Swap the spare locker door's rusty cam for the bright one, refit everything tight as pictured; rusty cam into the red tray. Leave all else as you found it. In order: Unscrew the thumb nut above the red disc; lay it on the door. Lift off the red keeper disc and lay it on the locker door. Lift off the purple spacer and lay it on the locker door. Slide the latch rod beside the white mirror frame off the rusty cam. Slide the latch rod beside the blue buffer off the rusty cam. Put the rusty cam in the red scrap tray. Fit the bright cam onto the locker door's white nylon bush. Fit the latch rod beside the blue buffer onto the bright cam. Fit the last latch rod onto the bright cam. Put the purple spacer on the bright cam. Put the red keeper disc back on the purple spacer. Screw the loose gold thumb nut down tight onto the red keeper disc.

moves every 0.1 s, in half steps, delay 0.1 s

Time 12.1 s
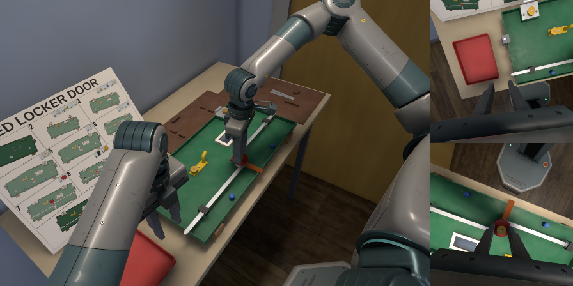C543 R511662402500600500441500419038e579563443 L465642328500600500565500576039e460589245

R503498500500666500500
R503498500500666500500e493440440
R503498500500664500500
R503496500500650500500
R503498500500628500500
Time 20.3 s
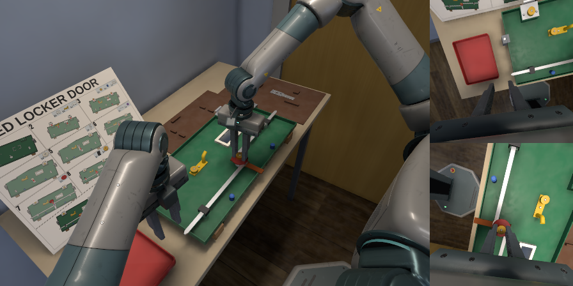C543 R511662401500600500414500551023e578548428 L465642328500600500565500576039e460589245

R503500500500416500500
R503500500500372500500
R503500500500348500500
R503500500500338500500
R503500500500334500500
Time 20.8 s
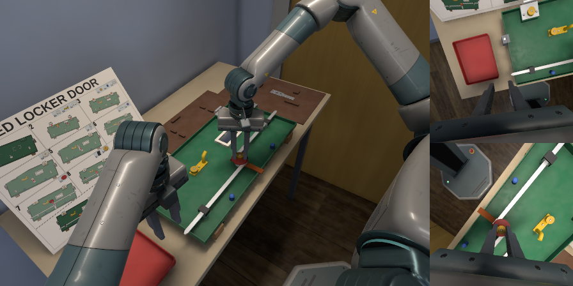C543 R511662401500600500400500499023e579554435 L465642328500600500565500576039e460589245

R503500500500334500500e498566551
R503500500499332498500
R503500500499332498500
R503500500499332498500e494562539
R503500500499332498500
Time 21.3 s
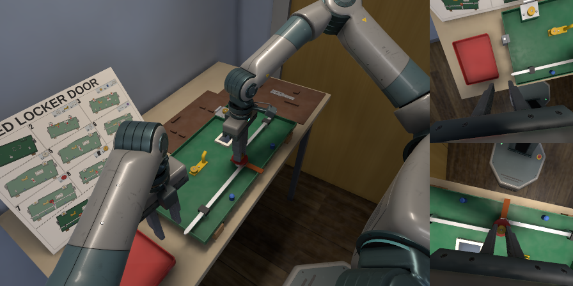C543 R511661402500600500457500410023e579566445 L465642328500600500565500576039e460589245

R503500500497334500500
R503500500497334500500e495554526
R503500500499334498500
R503500500499334498500
R503500500499336498500
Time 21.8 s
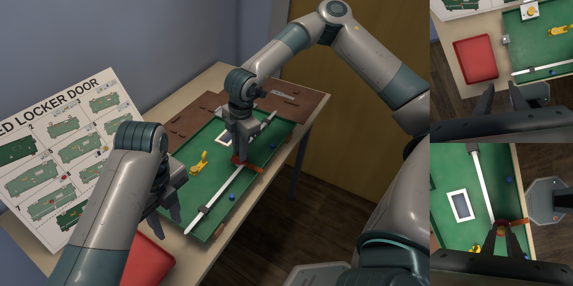C543 R511661402500600500570500429023e578578451 L465642328500600500565500576039e460589245

R503500500499338498500e493548518
R503500500499340498500
R503500500499340498500
R503500500499340498500e494540512
R503500500499340498500
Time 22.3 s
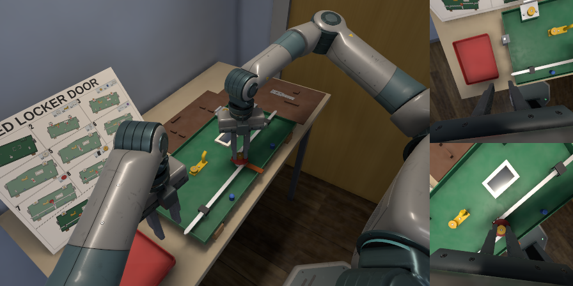C543 R511661402500600501596500529023e577586454 L465642328500600500565500576039e460589245

R503500500499340498500
R503498500499340498500e493536508
R503498500500340500500
R503498500500342500500
R503498500500342500500e494532505
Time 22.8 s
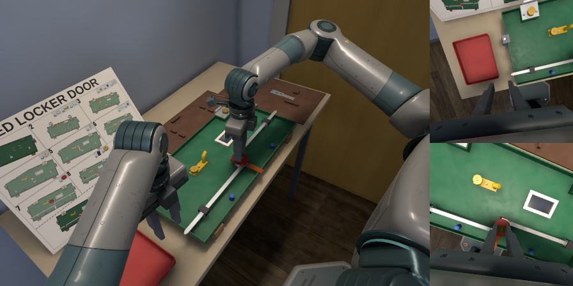C543 R511661402500600500520500598023e576593456 L465642328500600500565500576039e460589245

R503500500500354500500
R503500500500394500500
R503500500500440500500
hold
hold
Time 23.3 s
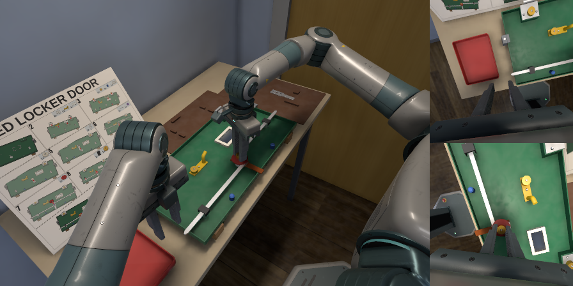C543 R511661402500600500448500585023e576596457 L465642328500600500565500576039e460589245

hold
hold
R503500500500500500515
hold
R503498500
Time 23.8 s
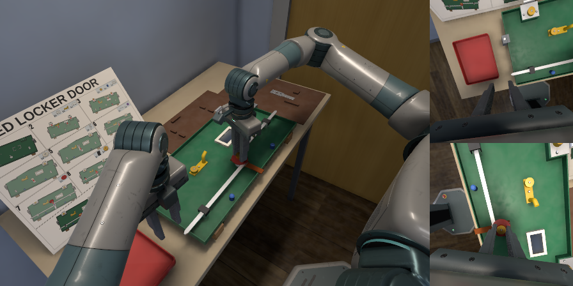C543 R511661402500600500445500583038e576597457 L465642328500600500565500576039e460589245

hold
R503496500500510500500
R503498500500552500500
R503498500500598500500e502482496
R503498500500634500500
R503498500500650500500
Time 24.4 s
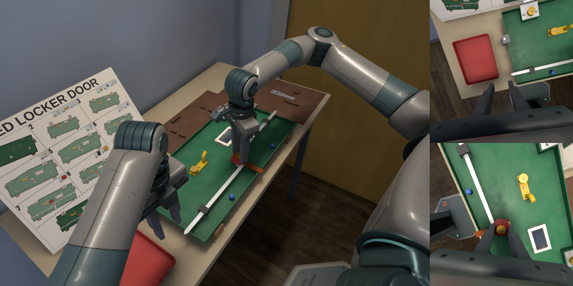C543 R511661402500600500472500596038e576594456 L465642328500600500565500576039e460589245

R504498499500654500500e502470493
R503498500500656500500
R503498500500658500500
R503498500500658500500e503468490
R503498500500658500500
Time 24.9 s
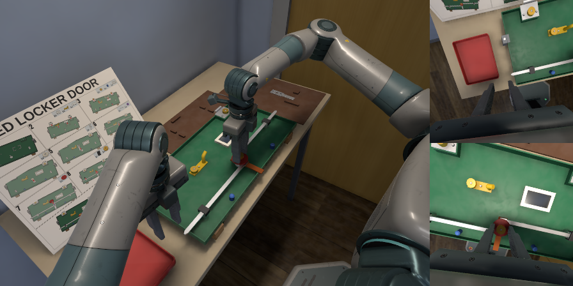C543 R511661402500600500569500572038e577588455 L465642328500600500565500576039e460589245

R503498500500658500500
R503498498500658500500e502464486
R502498499501658502500
R503498500501660502500
R503498500500662500500e502458483
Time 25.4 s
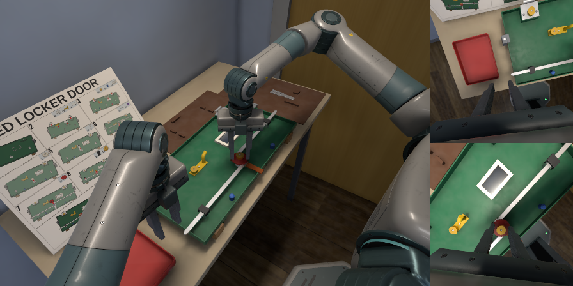C543 R511662402501600500597499474038e578581452 L465642328500600500565500576039e460589245

R503498500500664500500
R503498500500666500500
R503498500500666500500e502454476
R503498500501666502500
R503498500501666502500
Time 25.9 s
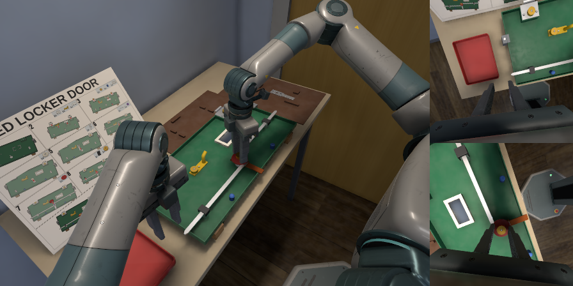C543 R511662402501600499520499402038e579572448 L465642328500600500565500576039e460589245

R503498500501666502500e502448466
R503498500500666500500
R503498500500666500500
R503498500500666500500e497442452
R503498500500666500500
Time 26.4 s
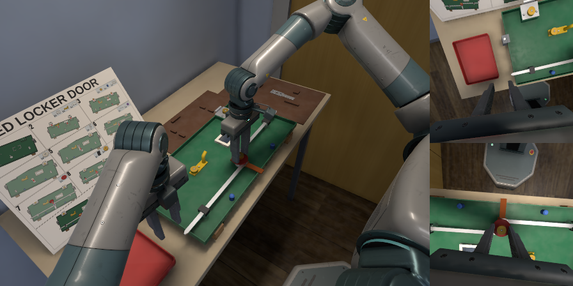C543 R511662402500600499420500440038e579561441 L465642328500600500565500576039e460589245

R503496500500666500500
R503496500500664500500
R503496500500638500500
R501498502502590499500
R501498502502546499462
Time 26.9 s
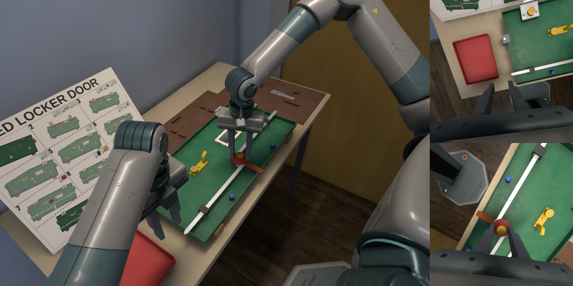C543 R511661402500600500408500539038e579550430 L465642328500600500565500576039e460588245

hold
hold
hold
R503498500500474500500
R503498500500426500500
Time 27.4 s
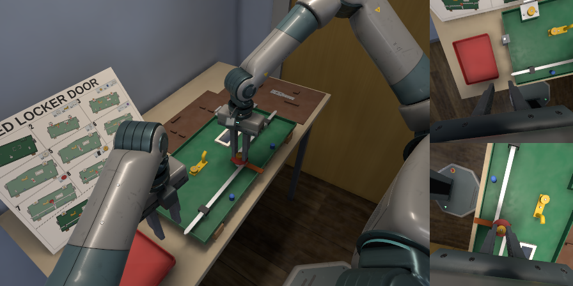C543 R511661402500600500414500551025e578550430 L465642328500600500565500576039e460588245

R503498500500380500500
R503498500498352501500
R503498500498340501500e502564559
R503496500498336501500
R503496500498334501500
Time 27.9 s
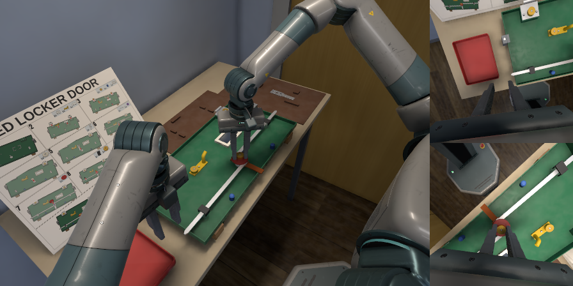C543 R511661402500600500402500481025e579557438 L465642328500600500565500576039e460589245

R503496500497334500500
R504496499497334500500e496562541
R504496499497334500500
R504496499498334501500
R503496500498334501500e494554529
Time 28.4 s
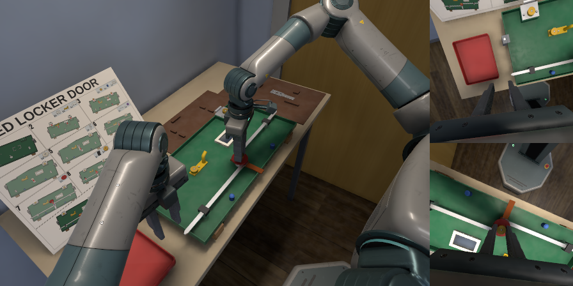C543 R511661402500600500474500403025e579569446 L465642328500600500565500576039e460589245

R503496500498334501500
R503496500499334498500
R503494500499336498500
R503494500499338498500e493546518
R503494500499340498500
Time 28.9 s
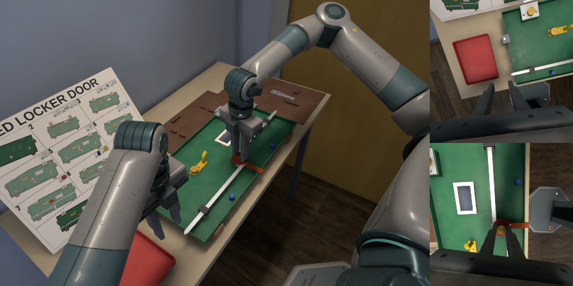C543 R511661402500600500582500443025e578581452 L465642328500600500565500576039e460589245

R503494500499342498500
R503494500499342498500e494540512
R503494500499342498500
R503494500500342500500e496530508
R503494500500342500500
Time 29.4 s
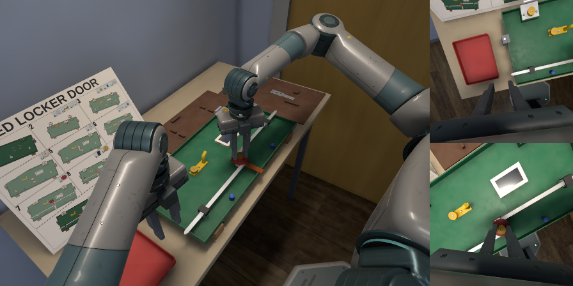C543 R511661402500600500589500545025e577588455 L465642328500600500565500576039e460589245

R503494500500342500500
R503494500500342500500
R503494500500342500500e494530505
R503494500500342500500
R503498500500348500500
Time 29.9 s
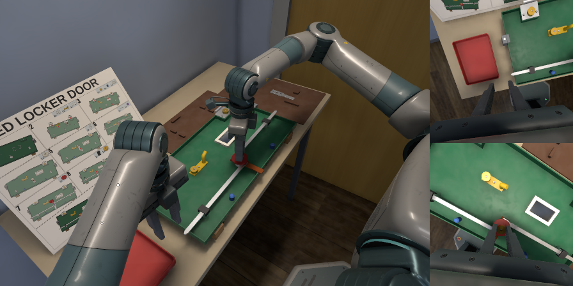C543 R511660402500600500514500599025e576593456 L465642328500600500565500576039e460589245

R503498500500384500500
hold
hold
hold
R504498499500496500500
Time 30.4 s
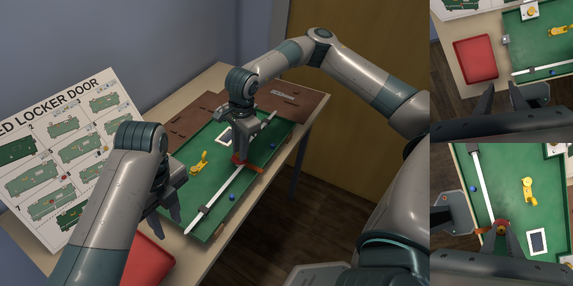C543 R511661402500600500446500584025e576597457 L465642328500600500565500576039e460589245

hold
hold
R503486500
R503474500
R503468500
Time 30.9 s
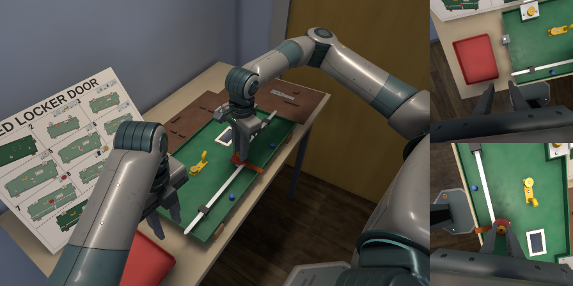C543 R511660402500600500445500583025e576597457 L465642328500600500565500576039e460589245

R501474502500502500500
R489482508500514500500
R473492520500528500500e491492492
R450504537500552500500e482496486
R433518550500570500500
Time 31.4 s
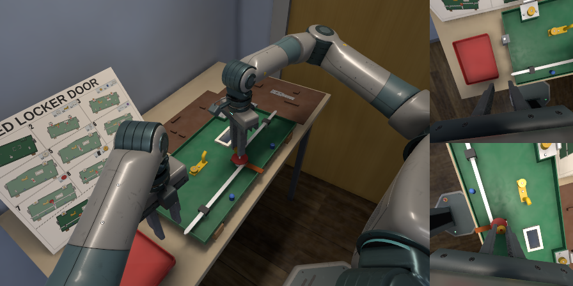C543 R508656404500600500456500590025e575594455 L465642328500600500565500576039e460589245

R433538550501572502500
R444556545501562502500
R463562530501540502500
R480558517501522502500
R493542508
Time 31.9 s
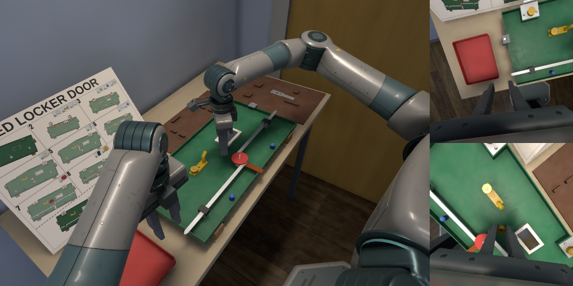C543 R497666412501600500491500600025e571599454 L465642328500600500565500576039e460589245

R500530503501504502500
R503516500
hold
hold
hold
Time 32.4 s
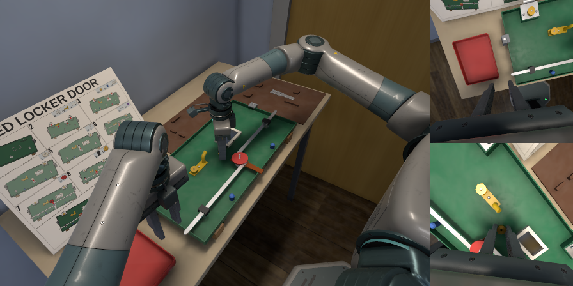C543 R497670412500600501493499600025e571601454 L465642328500600500565500576039e460589245

R503500500500500500513
hold
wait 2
R502494499
R502482499
R504466499
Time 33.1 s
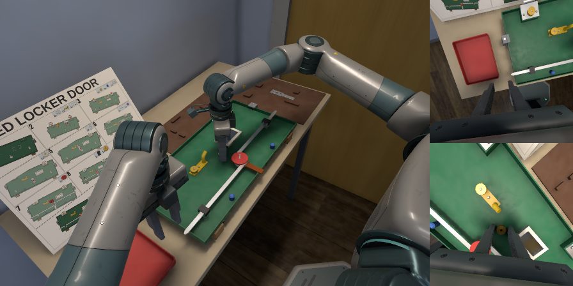C543 R497670412500600501493499600038e571601454 L465642328500600500565500576039e460589245

R511450494500508500500
R522442486500518500530
R546452471500536500500e518462504
R565470456500552500500e523464508
R573484450500560500500
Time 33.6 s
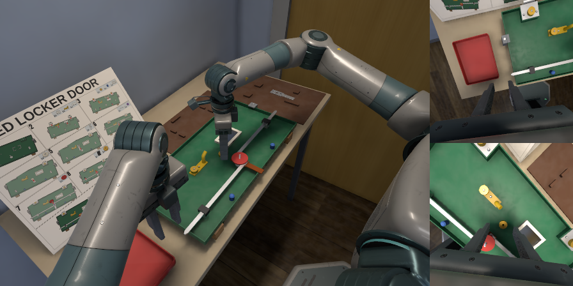C543 R500662409500600501504499600068e573595454 L465642328500600500565500576039e460589245

R570494453500556500500
R552502466499542498500
R533510478497526500500
R516516488
R509516496
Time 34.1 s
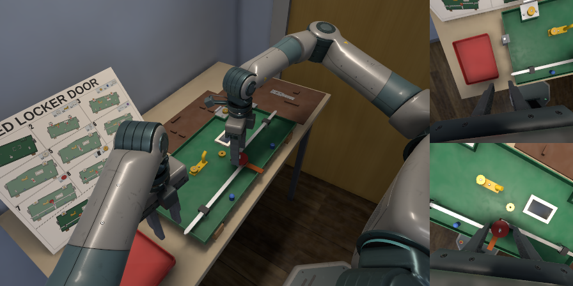C543 R510661402500600501533499594068e576592456 L465642328500600500565500576039e460589245

R506512498500502500500
hold
hold
hold
hold
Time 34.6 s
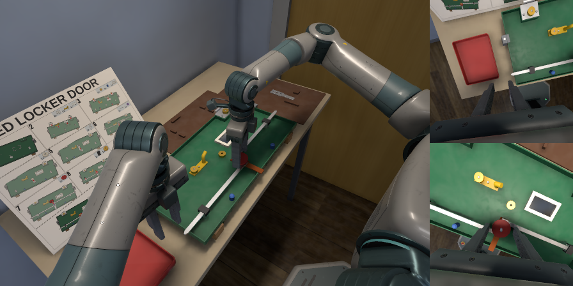C543 R511663402500600500536500593068e576593456 L465642328500600500565500576039e460589245

R503498500500500500460
R503498500500500500460
R503498500500500500460
R503498500500500500490
R503490500500500500490
R503476500500500500490
R502462499
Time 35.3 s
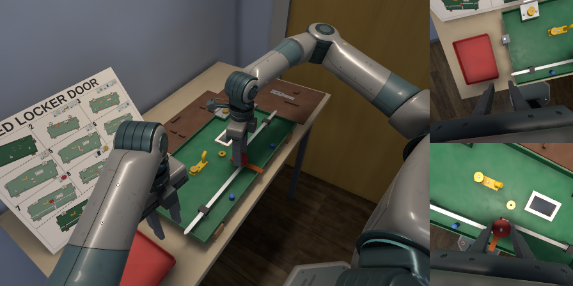C543 R511663402500600500536500593051e576593456 L465642328500600500565500576039e460589245

R502458499
R498464497500502500500
R491476494500508500500
R471486484500518500500
R444494472500534500500
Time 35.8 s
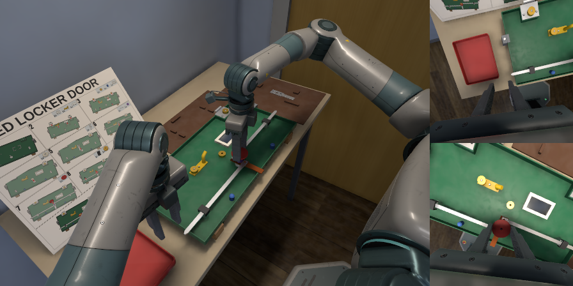C543 R510657401500600500538500593051e575590454 L465642328500600500565500576039e460589245

R420502460500548500500e431492442
R407514452501556502500
R411530454501554502500
R427550462500544503500
R451560474500530503500
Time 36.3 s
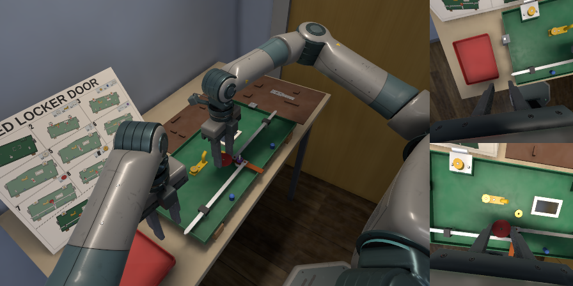C543 R494659393501600501565499576051e561590442 L465642328500600500565500576039e460589245

R475560486
R490550493
R499536498
R502522499
hold
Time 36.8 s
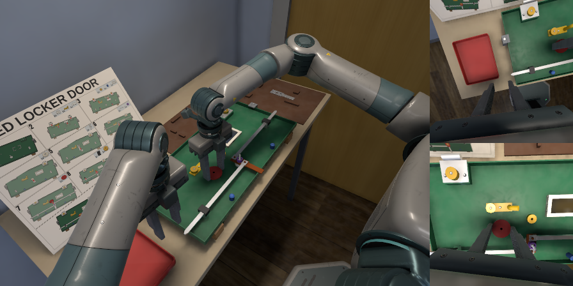C543 R489669391500600500572500570051e558595441 L465642328500600500565500576039e460589245

hold
hold
hold
R503498500500500500517
hold
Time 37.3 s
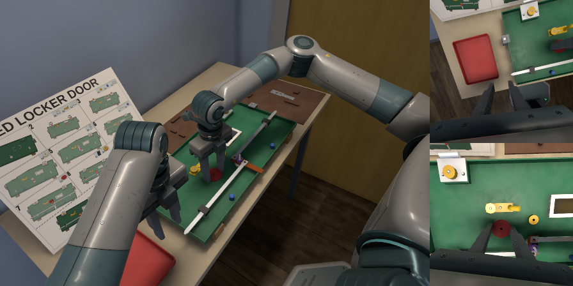C543 R490670391500600500572500570051e558596441 L465642328500600500565500576039e460589245

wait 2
R503496500
R503484500
R506468501500502500500
R515444506500506500500
R531430514500510500466
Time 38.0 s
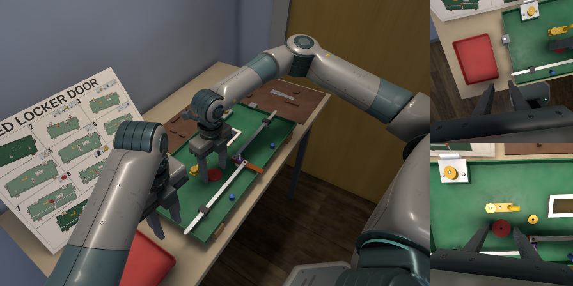C543 R490668391501600500572499569068e559594441 L465642328500600500565500576039e460589245

R559430528501520502500
R586444541500528500500e570456550
R598462547500532500500
R596482545500532500500
R578502537499526498500
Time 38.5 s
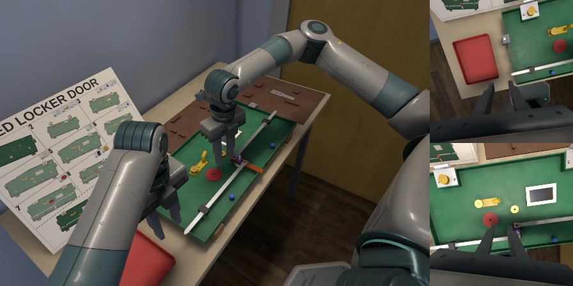C543 R500658396500600501580500559034e568587448 L465642328500600500565500576039e460589245

R556520525499520498500 L502498499
R534532515
R518536507
R510532503
R504524502
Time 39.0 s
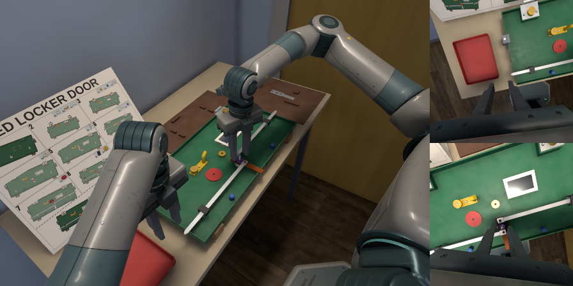C543 R511661401500600500587500549034e577587455 L465642328500600500565500576039e460589245

R503514500
hold
hold
R503500500
hold
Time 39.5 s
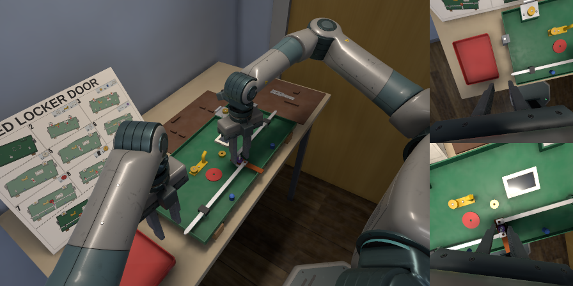C543 R511664402500600500588500548034e577589455 L465642328500600500565500576039e460589245

hold
R503498500500500500466
hold
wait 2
R503490500
R503476500
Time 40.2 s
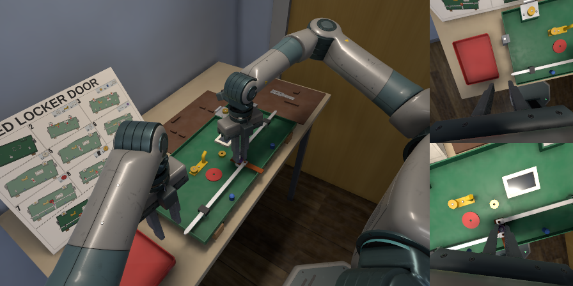C543 R511664402501600500588500548017e577589455 L465642328500600500565500576039e460589245

R503460500
R503446500
R502448499e504472492
R503462500e502478493
R510480503500502500500e506486498
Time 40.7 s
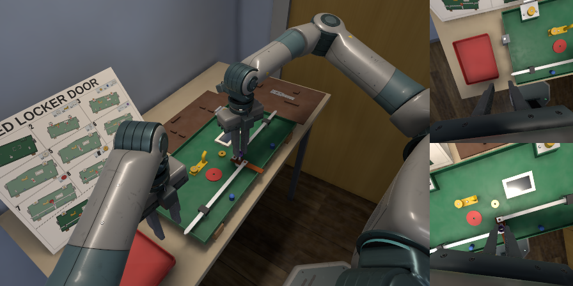C543 R511656402500600500588500548017e578585454 L465642328500600500565500576039e460589245

R520490507500504500500
R542502516500512500500
R566512525500520500500
R581530532500524500500
R583550530500524500500
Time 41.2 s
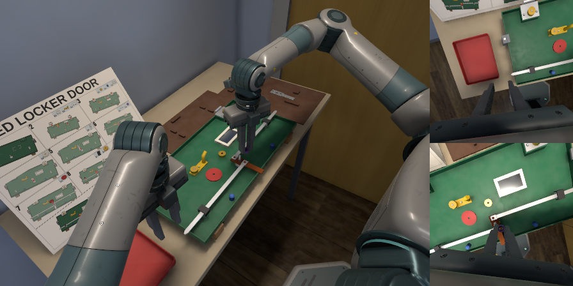C543 R517656404500600500591500542017e582584456 L465642328500600500565500576039e460589245

R565560524500518500500
R544560515500512500500
R523548508
R512536503e503518508
R506522501
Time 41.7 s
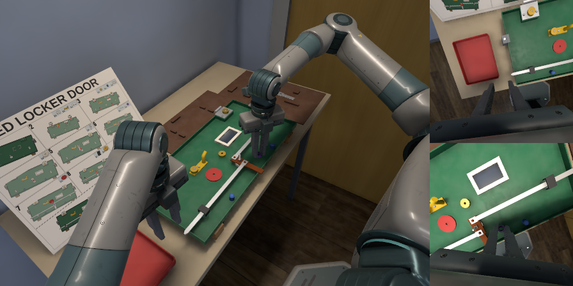C543 R527667408500600500594500533017e591590463 L465642328500600500565500576039e460589245

hold
R503504500
hold
hold
hold
R503498500500500500517
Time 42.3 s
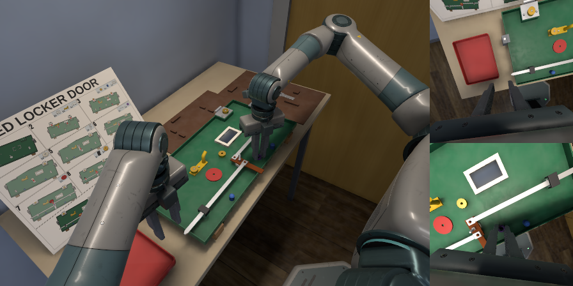C543 R528669408500600500594500533017e591590464 L465642328500600500565500576039e460589245

hold
hold
hold
R502490499500502500500
R498478501500508500500
R491466504500524500500
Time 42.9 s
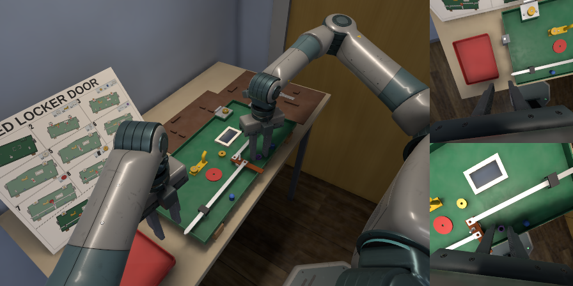C543 R527668408500600500595500532034e591590463 L465642328500600500565500576039e460589245

R478460514500552500500
R466466521500582500496
R452476529500608500500e484472482
R447488530501616502500
R449494528501612502500
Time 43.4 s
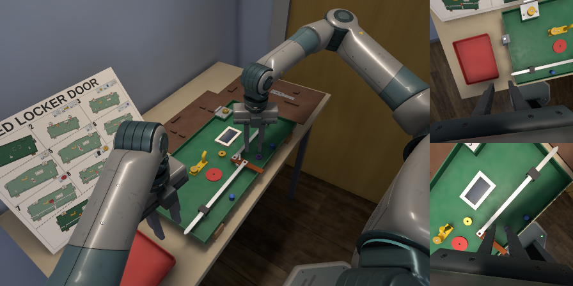C543 R520662412501600500598499479030e589585461 L465642328500600500565500576039e460589245

R461504522501588502500
R476512515501560502500
R489520508
R495522504
R498516501
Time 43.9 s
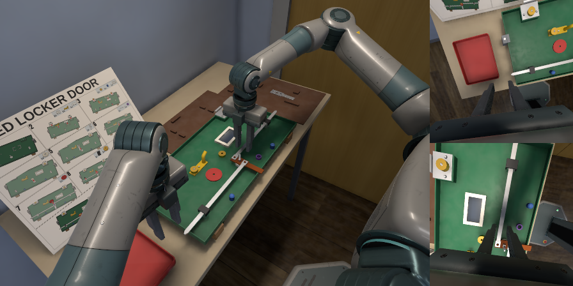C543 R515665415501600500582499442030e586584459 L465642328500600500565500576039e460589245

hold
hold
hold
hold
R503500500500500500470
hold
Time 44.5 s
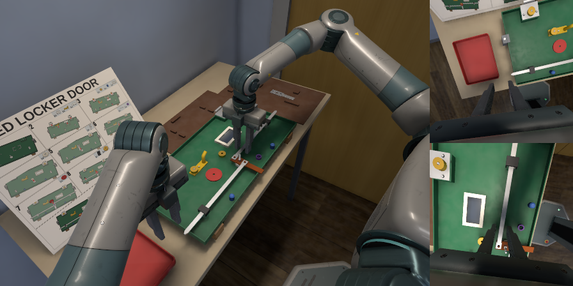C543 R515666415500600500581500442027e586585459 L465642328500600500565500576039e460589245

hold
hold
R503496500498502501500
R503492500497502502500
R503488500494502505500
R504484499492500506500
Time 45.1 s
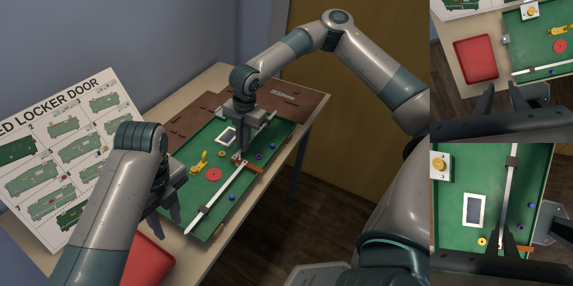C543 R515666415500600499581500441011e587585460 L465642328500600500565500576039e460589245

R504484499
R504488502495500504500
R509492508
R515496516
R521500524
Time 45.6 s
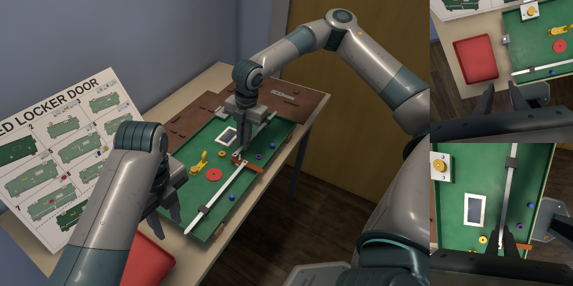C543 R515664416497600496581500441011e589586461 L465642328500600500565500576039e460589245

R526504531503500498500e520500510
R524508529506500495500e510496503
R520514523511500492500
R514518515514500489500
R509520508516502488500
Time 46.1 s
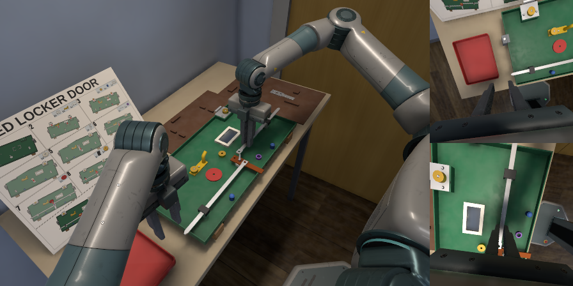C543 R519666421501600500581500442011e592585462 L465642328500600500565500576039e460589245

R504518502516502491500
R503514500512500493500
R503510500508500494500
R503506500
hold
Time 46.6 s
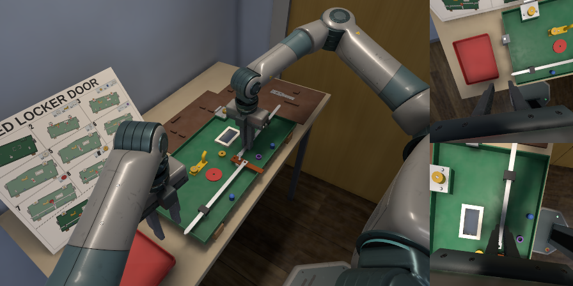C543 R519669421506600507581500441011e587584460 L465642328500600500565500576039e460589245

hold
hold
hold
R503500500498500501519
hold
hold
